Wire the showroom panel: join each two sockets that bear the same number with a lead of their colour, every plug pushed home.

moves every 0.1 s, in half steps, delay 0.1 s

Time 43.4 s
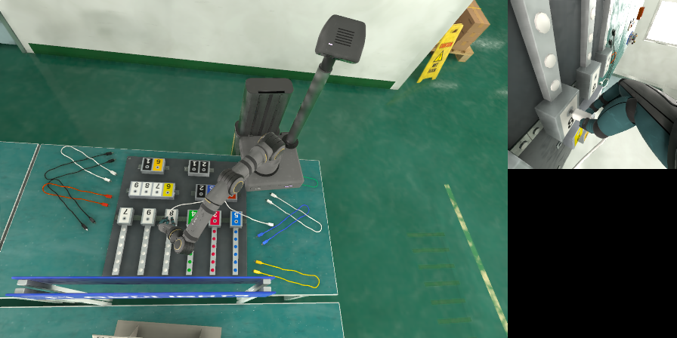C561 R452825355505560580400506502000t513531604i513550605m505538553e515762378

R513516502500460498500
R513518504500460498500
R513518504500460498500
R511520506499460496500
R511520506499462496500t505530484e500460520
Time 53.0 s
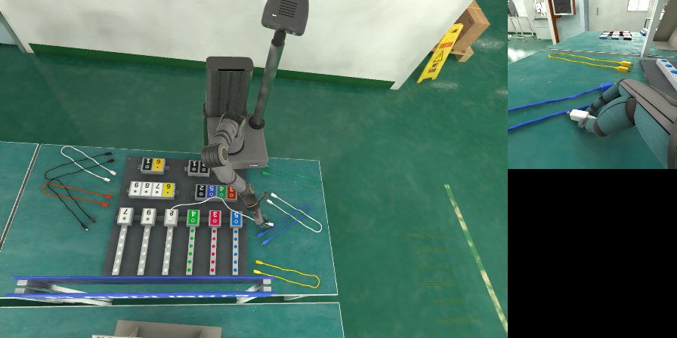C561 R569840360570571493491500400001t513529605i513549605m506536560e497742394

R498420498502502502500
R496404499509506506500m500500497
R492398501518512511500t501509497i502491497
R480404510527516515500m500500497
R466416517532520518500
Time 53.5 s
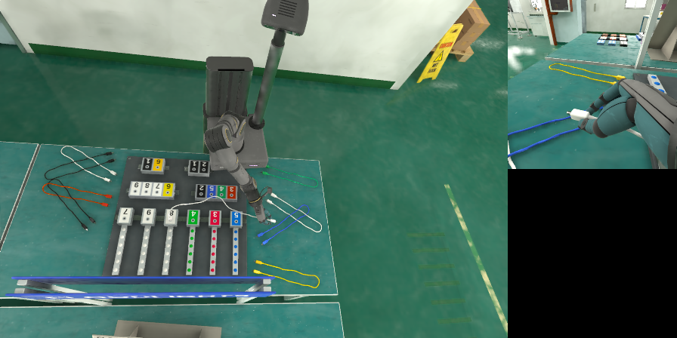C561 R568823360567574494487504401001t513529604i513550605m506537556e500723405

R451430521534522520500t501510497i501490497m500501498
R442442525536522520500t501512496i501488496
R438450528537522515500t502514495i502486495
R438456528537522513500t502515494i503485494
R436466526537524511500t502517493i503483493
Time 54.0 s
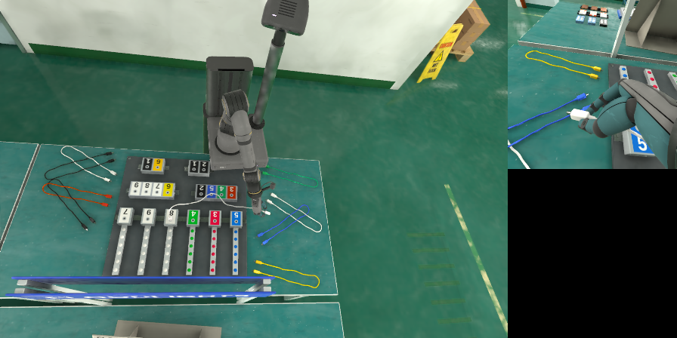C561 R558809365556583505470526408001t513529604i513550605m506537553e514705432

R428478526537526513500t502517494
R425490524537526515500t502516494
R427496524537526515500
R430500526537528513500
R430502526537528511500
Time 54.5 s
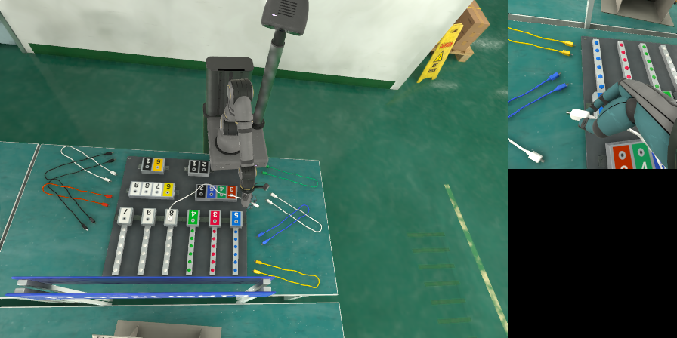C561 R545804371552584517453544424001t514530604i513550605m506537553e516702442

R430502526534528510500
R432500527534528510500
R432500527534530510500t501514495i502486494
R432500527534530508500t502512496i502487495
R432502527532532508500t502510497i502489497
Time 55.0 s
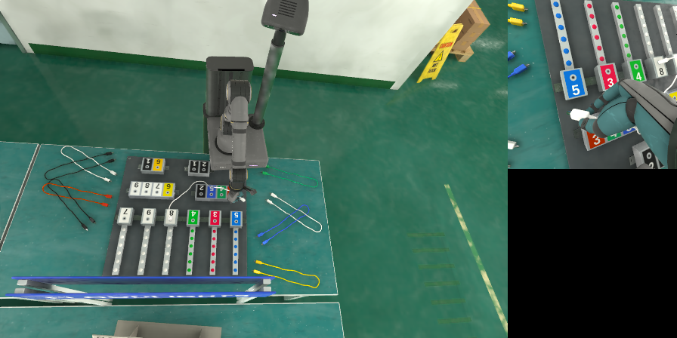C561 R528804378550581529433558453001t513530604i513550605m506537553e515703441

R432502527532532508500t501507498i501493498
R432502529530534511500
R432502529530534511500i501492497
R432500529530534511500
R432500529529534511500
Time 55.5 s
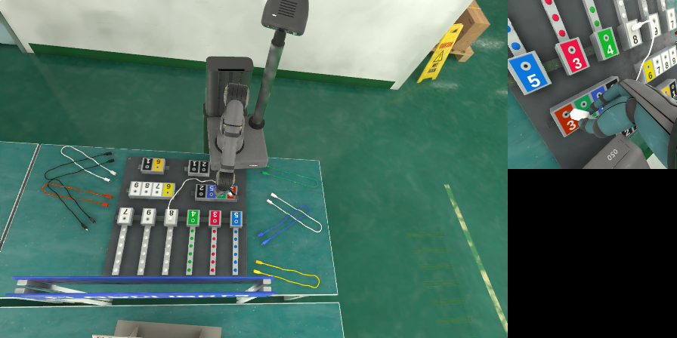C561 R515804384553578534422561483002t514529604i513550605m506537553e513704436

R432500529529534511500
R432500529527534511500
R432500529527534513500
R432500529525536514500
R434500529525536516500
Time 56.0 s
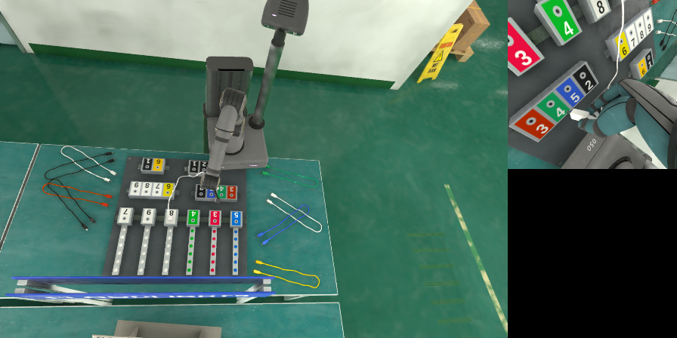C561 R498804392557574536418553520002t514529604i513550605m506537553e510705431

R432500529525536516500
R432500529526534518500
R432500529526534518500
R435500531524532520500
R435500531524532522500
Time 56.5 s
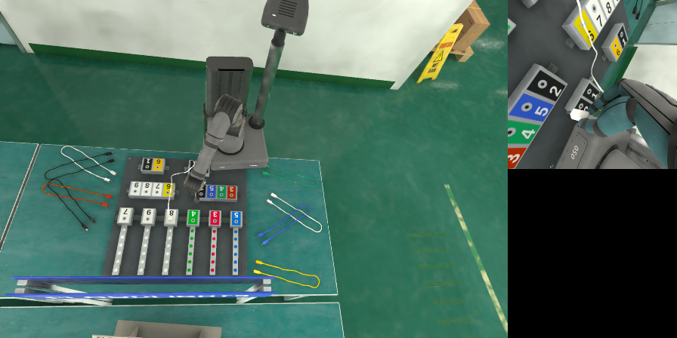C561 R484804398557574535422536551002t514529604i513550605m506537553e506708424

R434500529524532522500
R436500528524530522500e474524470
R446500525522526520500e476522472
R459500518520522519500e481520477
R474498511515518515500
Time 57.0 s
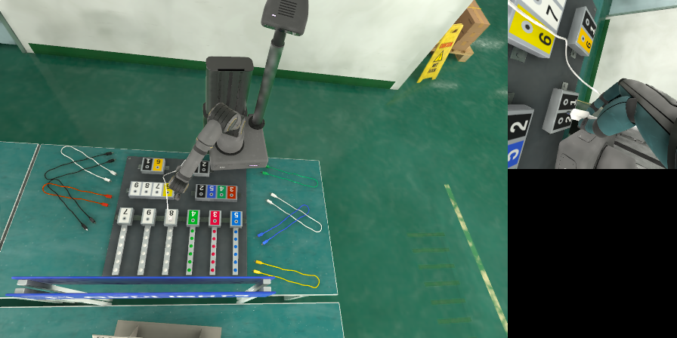C561 R469804405554577535433513573002t514529604i513550605m506537553e501713417

R483500507512514512500
hold
hold
R500498498500500502500
hold
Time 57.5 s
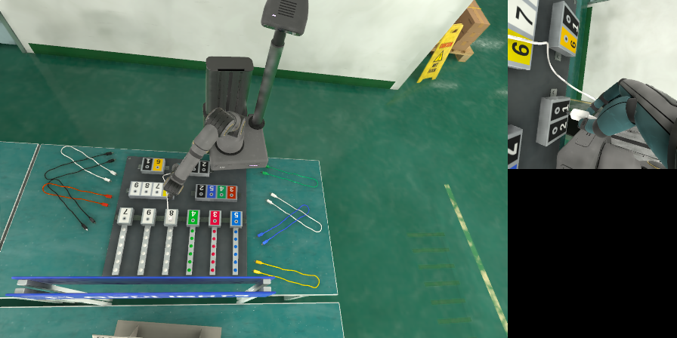C561 R466805406551578537440502580002t514529604i513550605m506537553e500716414

hold
hold
B502493500
B504480500
B507465500
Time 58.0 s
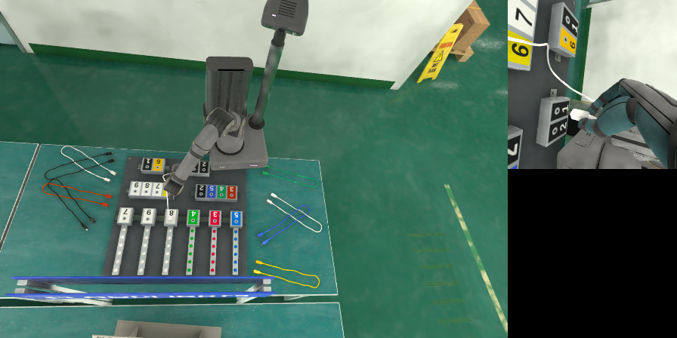C561 R465804406550578536440501580002t514529604i513550605m506537553e499716414

B509454500
B511446500
B512442500
B513441500
B512444500
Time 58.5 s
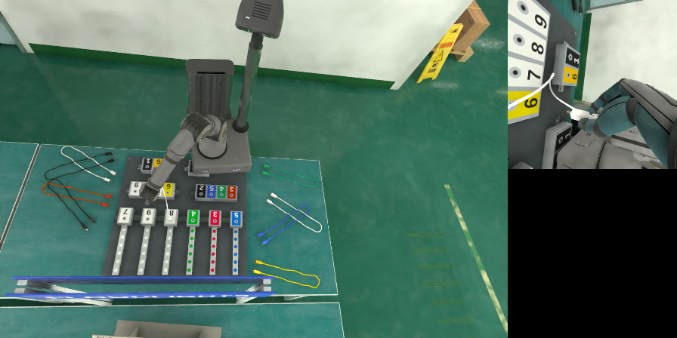C561 R441804397550578537440501580002t514529604i513550605m506537553e475716405

B510451500
B508462500
B505475500
B502489500
hold
